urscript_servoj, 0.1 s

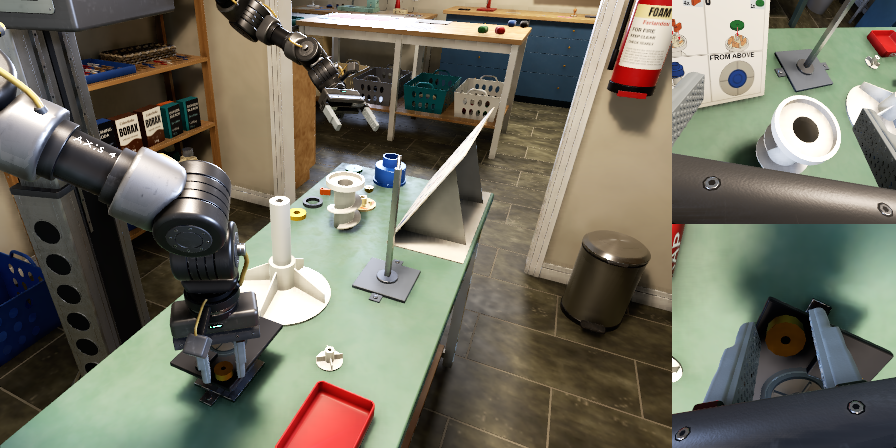R joints 42 52 -74 75 -59 -20 -9, 435 -456 836, 0 0 -100, -93 -38 0, 37. L joints 23 50 -48 90 -23 11 -128, 549 246 985, 53 -74 -41, -76 -63 17, 110. Torso joints 940. Base. Camera 649 -891 1356, -11 86 -51, 99 14 2
servoj([0.7318, 0.9020, -1.2857, 1.3037, -1.0321, -0.3563, -0.1587]) # right
rq_move(169) # right
servoj([0.4033, 0.8690, -0.8378, 1.5648, -0.3997, 0.1949, -2.2376]) # left
rq_move(0) # left
set_torso([0.940])
set_base([0.000, 0.000, 0.0000])

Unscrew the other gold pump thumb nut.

servoj([0.7466, 0.9275, -1.2665, 1.3633, -1.0799, -0.3677, -0.0931]) # right
servoj([0.4026, 0.8695, -0.8375, 1.5656, -0.3992, 0.1949, -2.2376]) # left
set_base([0.000, 0.000, -0.0003])
